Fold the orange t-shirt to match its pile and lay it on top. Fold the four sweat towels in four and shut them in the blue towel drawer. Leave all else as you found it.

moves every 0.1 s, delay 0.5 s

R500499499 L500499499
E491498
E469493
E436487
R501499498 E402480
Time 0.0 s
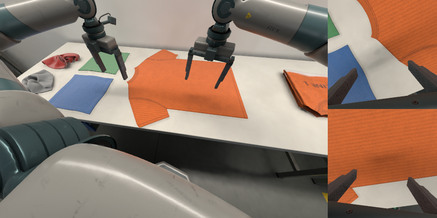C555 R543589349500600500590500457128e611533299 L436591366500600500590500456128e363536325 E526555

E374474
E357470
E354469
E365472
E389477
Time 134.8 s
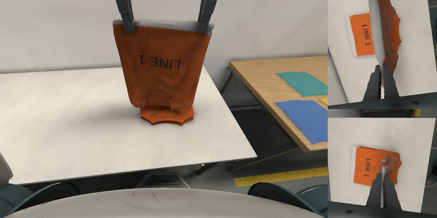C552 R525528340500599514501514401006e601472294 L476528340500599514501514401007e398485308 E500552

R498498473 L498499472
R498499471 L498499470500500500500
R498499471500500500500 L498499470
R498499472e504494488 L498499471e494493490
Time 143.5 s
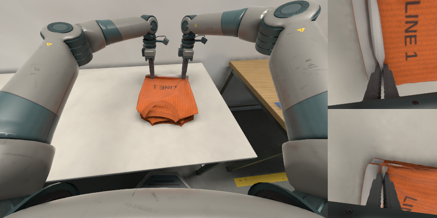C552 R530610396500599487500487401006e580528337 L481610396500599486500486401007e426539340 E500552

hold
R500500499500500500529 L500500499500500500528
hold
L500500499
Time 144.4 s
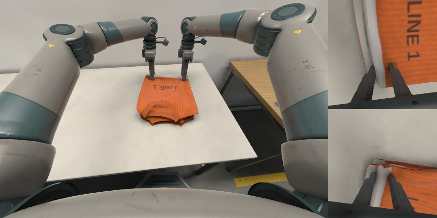C552 R530611397500599486500486401035e579528337 L481611397500599486500486401035e427539340 E500552

R500497507504500500500 L500497507504500500500
R500496512506500500500 L500496512506500500500
R500496516508500499500 L500496516508500500500
R500496520511500499500 L499496520511500500500e501496500
R499497522512500500500 L500497522512500500500e499495498
R500498523513500500500 L499497522513500500500
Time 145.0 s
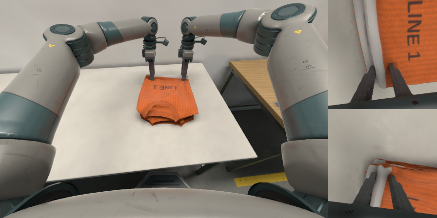C552 R530611398500599489500489401035e580528337 L481611398500599488500488401035e427539340 E500552

R500498522513500500500e501496498 L500497522514500500500
R500498521514500500500e502494498 L500498521514500500500
R500496520514500500500 L499497520513500500500
R500489518512500500500 L499489518511500500500
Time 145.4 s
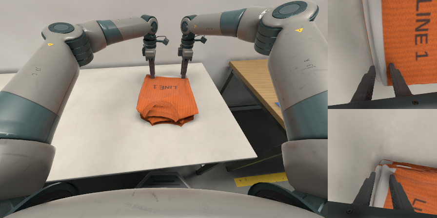C552 R530610403500600498500498400035e580527337 L481610403500600497500497400035e426537340 E500552

R500480516509500500500 L500480516509500499500
R500472510 L500471511
R500467505503500500500 L499467506
R502466499501500500500 L496467500501500500500
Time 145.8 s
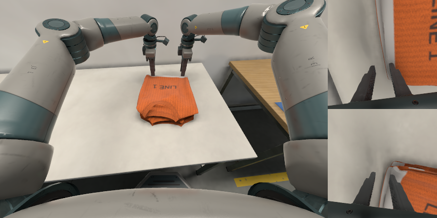C552 R530609411500599512500512401035e581524336 L481610410500599512500512401035e424536339 E500552

R503467495499500500500 L495468495499500500500e503483497
R506470490497500500500 L493469490498500500500e500483497
R507470487497500500500 L491470486497500500500
R510472482497500500500 L489472482497500500500
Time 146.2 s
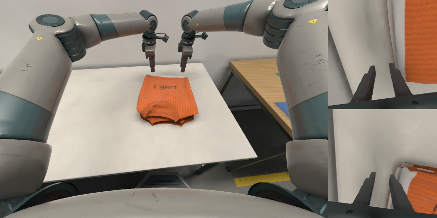C552 R530603415500598519500519402035e581521335 L481603415500598519500519402035e423532338 E500552

R512473478497500500500 L487473478496500500500
R514474474496500500500 L486474474
R516475470496500500500 L484475470496500500500
R518476466496500500500 L482477466
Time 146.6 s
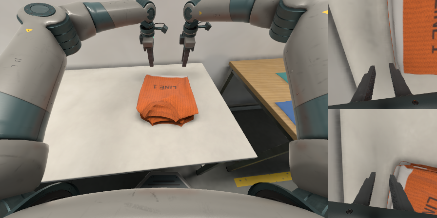C552 R532592412500599517500517401035e582516333 L479592413500598517500517402035e422527337 E500552

R520478462496500500500e527482482 L481478462496500500500
R520481459 L480481460496500500500
R520484459497500500500 L481483459e472488487
R518488463497500500500 L482487463497500500500e474490487
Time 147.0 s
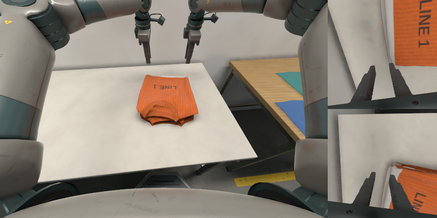C552 R536585406500599514500514401035e588511329 L475585406500599514500514401035e416522334 E500552

R515490469 L485491469
R509494479 L490494479498500500500
hold
hold
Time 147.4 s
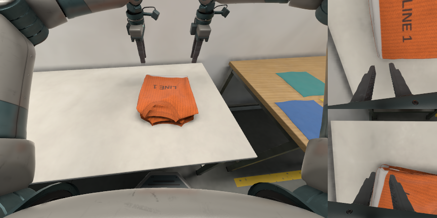C552 R542579394500599511500511401035e598504323 L469579395500599511500511401035e405518330 E500552

R501499498
hold
hold
R498499490499500500500 L501499490
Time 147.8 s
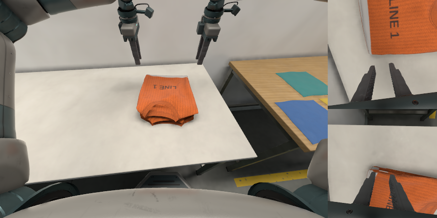C552 R545577387500600510500510400035e604502319 L466577387500600510500510400035e399515327 E500552

R496500481 L502500481499500500500
R494501469 L504501469
R492502461499500500500 L505502461498500500500
R491504454498500500500e510492489 L506504454e489496493
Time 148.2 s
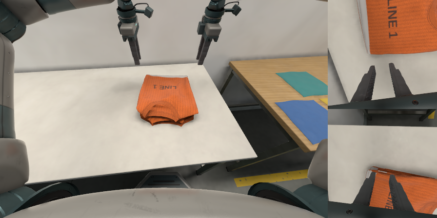C552 R546577387500600509500509400035e604502318 L466577387500600509500509400035e399515327 E500552

R490507450 L506506451497500500500e489496493
R490510449497500500500 L506510450497500500500
R490513450497500500500 L506512451497500500500
R490516453497500500500 L506515454497500500500
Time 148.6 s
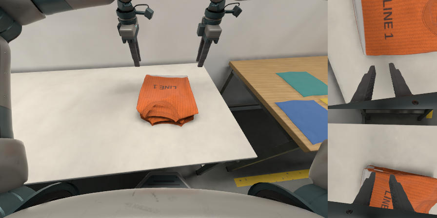C552 R544577379500600508500508400035e607501316 L467577380500600508500508400035e396515325 E500552

R489517456497500500500 L506516457497500500500
R490519458497500500500 L506518460496500500500
R490521461497500500500e500501501 L506519463e498505501
R491523463497500500500e498502502 L506521466497500500500e499506502
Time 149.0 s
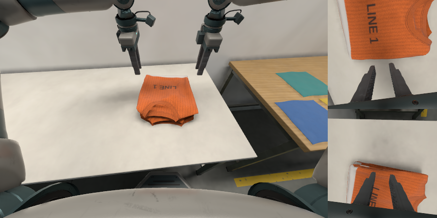C552 R541580365500600506500506400035e610498313 L469580365500600506500506400035e392514323 E500552

R491524466497500500500 L506522468497500500500e501507503
R491525468 L505525470e500510504
R492527471498500501500 L505527473e501512505
R492531474 L504533478e501516507
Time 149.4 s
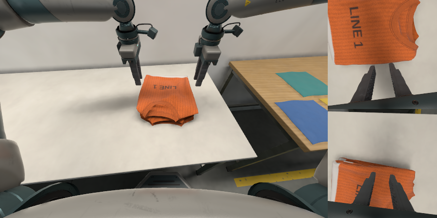C552 R538586352500600504500504400035e612498312 L471586352500600503500503400035e390515322 E500552

R492536478 L504537484499500500500e503520509
R494538484499500500500 L503539489e501521509
R497538491 L502537494
R499532496 L500532497
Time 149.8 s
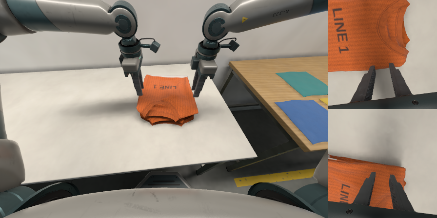C552 R535595341500600501500501400035e610499313 L472594342500600501500501400035e390517323 E500552

R500526498 L500525498
R500516498 L500516499
hold
hold
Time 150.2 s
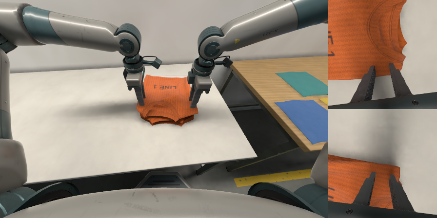C552 R533606336500600500500500400035e608503317 L473605339500600500500500400035e391523326 E500552

hold
hold
hold
hold
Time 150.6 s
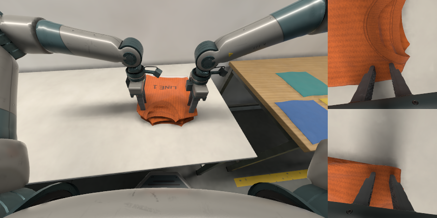C552 R533612336500600500500500400035e607506320 L473611339500600500500500400035e391527327 E500552

R500493499 L500491499
R500482499 L500480499
R500468499 L500467499
R501457498500499500500e506480484 L499458499500499500500
R502452498500494500500e507479483 L497454498500493500500
R504452498500487500500e509482483 L493454496500487500500
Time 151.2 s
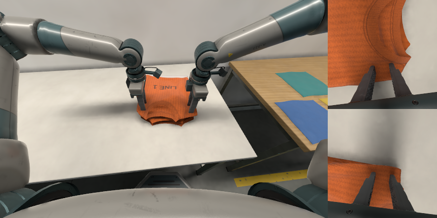C552 R533612336500600500500500400035e607506320 L473611339500600500500500400035e391527327 E500552

R507455498500482500500e513487483 L487455495500482500500
R511457497500479500500 L480457493500479500500
R516459496500478500500 L471460491500478500500e474478473
R521461494500477500500 L463462488500477500500e468481469
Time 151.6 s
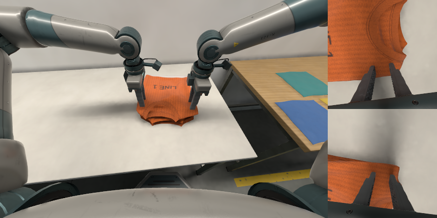C552 R533601336500600500501500400035e609501315 L473600339500600500502500400035e390521325 E500552

R525465493500477500500 L455466486500478500500e461486464
R529470493500478499500 L449471484499478500500e457492461
R531476493500479499500 L446477483499479500500
R531482493500481499500 L445483483499481500500
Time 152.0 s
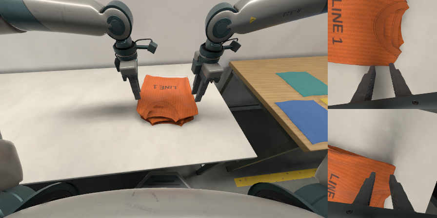C552 R536587335500600501522501402035e614497309 L468587338500600500522500403035e385513318 E500552

R528488493499483499500 L451488484499484500500
R524493494499487499500 L459493487500487501500
R516496496 L473496491
R509498497500496500500
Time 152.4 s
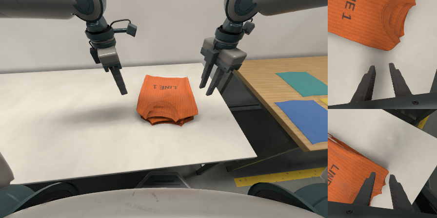C552 R545578334500600501544501410035e623498302 L453577334501600500545500411035e372509306 E500552

hold
hold
hold
R500499499
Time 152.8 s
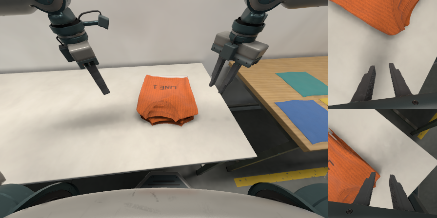C552 R553575332500600500558500419035e630501298 L439575330501600500558500419035e361512296 E500552

hold
B499502500
B498505500
B497509500
B496512501
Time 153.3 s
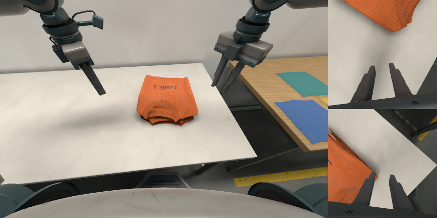C552 R553574332500600500559500419035e631501297 L438575329500600500559500419035e360512295 E500552

B495516501
B494520501
B493524501
B491527502
B490530502
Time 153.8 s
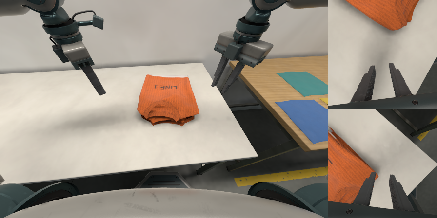C552 R553574332500600500559500419035e630501297 L438574329500600500559500419035e359512295 E500552

B489533502
B488537502
B486540503
B485543503
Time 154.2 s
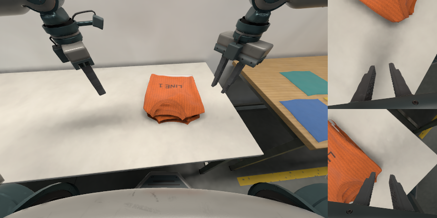C552 R553574332500600500559500419035e629501297 L438574329500600500559500419035e359512294 E500552

B485546503
B484550503
B483552503
B482555503
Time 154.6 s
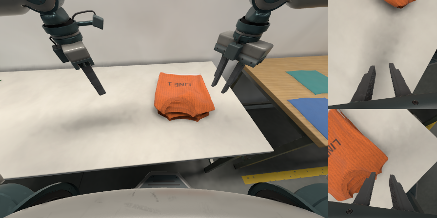C552 R553574332500600500559500419035e630501297 L438575329500600500559500419035e360512295 E500552

B481557504
B480560504
B480562504
B479564504
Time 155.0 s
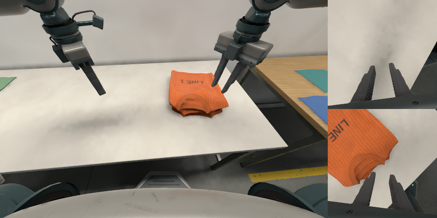C552 R553574332500600500559500419035e628501296 L438575329500600500559500419035e357512294 E500552

B478566504
B477567504
B477569504
B477571504
